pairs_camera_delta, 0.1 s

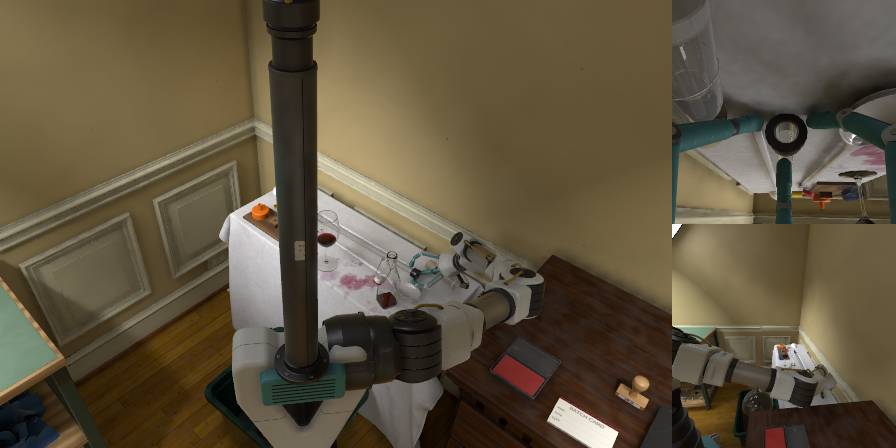R 277 168 1800, -52 24 82, -85 -1 -53, 46, tips 0 -29 200, 26 15 199, -26 15 199. Base. Camera 1992, 2 -77 -64

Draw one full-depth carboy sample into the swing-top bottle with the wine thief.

position x=-1 y=+1 z=+1 rotation rx=-0.1 ry=-0.4 rz=+0.3 grip=-26 thumb thumb_x=+0 thumb_y=+11 thumb_z=+0 index index_x=-10 index_y=-6 index_z=+0 middle middle_x=+10 middle_y=-6 middle_z=+0 | base forward=+0 left=+0 turn_left=+0.0
